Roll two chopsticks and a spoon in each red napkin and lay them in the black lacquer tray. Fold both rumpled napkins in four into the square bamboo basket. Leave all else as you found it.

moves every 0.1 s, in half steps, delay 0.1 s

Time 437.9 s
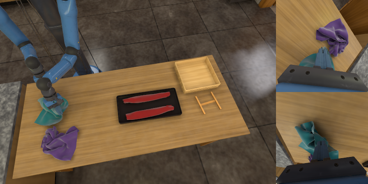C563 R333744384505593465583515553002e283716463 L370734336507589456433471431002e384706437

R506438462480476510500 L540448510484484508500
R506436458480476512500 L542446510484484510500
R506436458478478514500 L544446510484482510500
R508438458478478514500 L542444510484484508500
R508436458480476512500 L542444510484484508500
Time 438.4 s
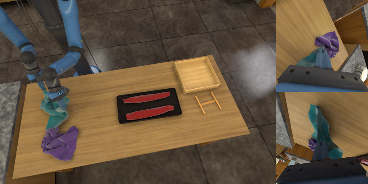C563 R335727373506585448567535565002e288717456 L382719339508582444448455427002e388709442

R506436458480476512500 L542444510484484510500
R506436458478476512500 L544444510484482510500
R508434460478478512500 L544444512484482508500
R510436460480478514500 L544444512486484508500
R516436460482478516500 L548444512486484512500
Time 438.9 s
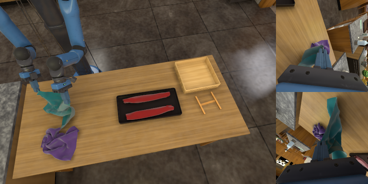C563 R337709362510575434546555569002e294716448 L394703342511574433464440428002e391710444

R524436462482480516500 L552444513484484512500
R532436464484482516500 L556448513484486514500
R536436466484482518500 L560448513486486514500
R538438468484482518500 L562446515486486516500
R538438468486484518500 L560446515486486516500
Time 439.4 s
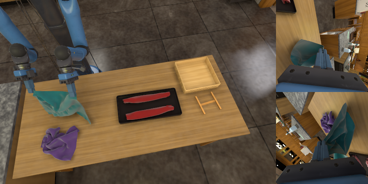C563 R345692351512565425523571566002e305712436 L409688346512565425482427434002e397710443

R540438466486484518500 L560446515486486514500
R540438466484484520500 L560446515486486514500
R538438468484484518500 L560448515486486516500
R536440468486484518500 L558448515486486516500
R530450474488486514500 L548456512490488512500
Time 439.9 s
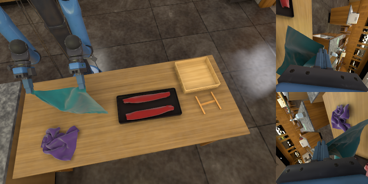C563 R355677343513557419502581558002e315707427 L424675350513557419500418442002e404708440

R522466482492490510500 L532470508494492508500
R512480490494494506500 L518482504496496504500
hold
hold
R498498502
